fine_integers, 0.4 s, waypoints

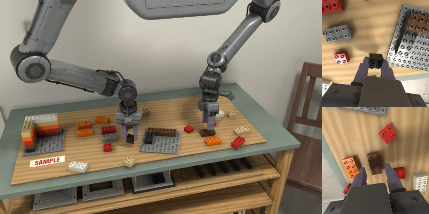R 138 -197 64, 0 0 -100, 100 -5 0, 47. L 138 142 67, 0 0 -100, -38 -92 0, 31. Base. Camera -861 287 787, 83 -23 -50, -27 -96 -1
13821,-19685,6446,-22758,-21644,7,4652,13847,14214,6711,30804,-6147,-21,3146,0,0,0

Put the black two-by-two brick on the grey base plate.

13788,-19701,6468,-22762,-21647,17,4652,14529,16074,4361,30804,-6152,-22,49,-1,-1,1
